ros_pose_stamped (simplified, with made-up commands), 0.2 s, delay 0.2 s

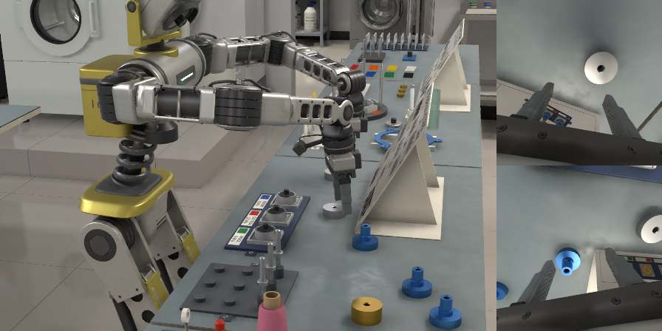R 491 -60 914, 9 3 -100, -36 93 0, 76. L 441 323 887, 0 0 -100, -21 98 0, 76. Base. Camera 768 -1701 1567, -27 91 -32, 96 28 -2
right_pose: {position: {x: 0.4906, y: -0.0605, z: 0.9140}, orientation: {x: -0.183, y: 0.982, z: 0.007, w: 0.045}}
right_gripper: {position: 0.0765}
left_pose: {position: {x: 0.4410, y: 0.3229, z: 0.8872}, orientation: {x: 0.106, y: -0.994, z: -0.002, w: 0.002}}
left_gripper: {position: 0.0757}
base: {forward: 0.0000, left: 0.0000, turn_left: 0.000}

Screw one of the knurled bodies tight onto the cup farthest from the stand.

right_pose: {position: {x: 0.5418, y: -0.0788, z: 0.8984}, orientation: {x: -0.205, y: 0.979, z: 0.001, w: 0.004}}
left_pose: {position: {x: 0.4412, y: 0.3230, z: 0.8870}, orientation: {x: 0.106, y: -0.994, z: -0.001, w: 0.002}}
